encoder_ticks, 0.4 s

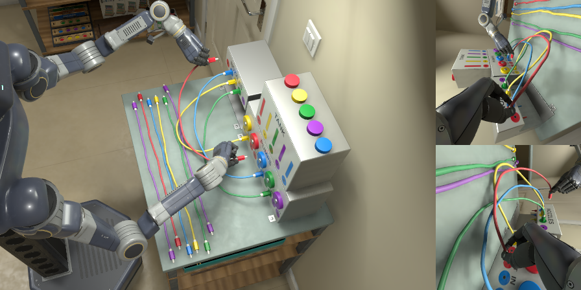R joints 11 40 -32 67 48 -53 -94, 670 -46 909, 71 -2 -70, 2 100 0, 0, tips 16 38 124, 17 57 125, 6 45 63, -10 43 56, -22 42 51. L joints 44 62 -38 63 80 -78 -108, 661 303 1044, 69 -1 -72, 1 100 0, 0, tips 15 -37 125, 16 -56 126, 6 -45 63, -10 -42 57, -22 -42 52. Torso joints 608. Base. Camera 331 -653 2194, 20 46 -87, 95 -30 6
2175,2504,1687,2810,2599,1448,984,0,16,38,124,17,57,125,6,45,63,-10,43,56,-22,42,51,2546,2750,1613,2760,2954,1159,816,0,15,-37,125,16,-56,126,6,-45,63,-10,-42,57,-22,-42,52,608,0,0,2048

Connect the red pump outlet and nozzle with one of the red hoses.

2160,2532,1694,2752,2624,1470,955,0,16,46,122,17,49,123,6,45,63,-10,43,56,-21,41,51,2521,2766,1618,2710,2956,1173,792,0,15,-48,122,17,-46,123,6,-45,63,-10,-42,57,-21,-41,51,609,0,0,2048
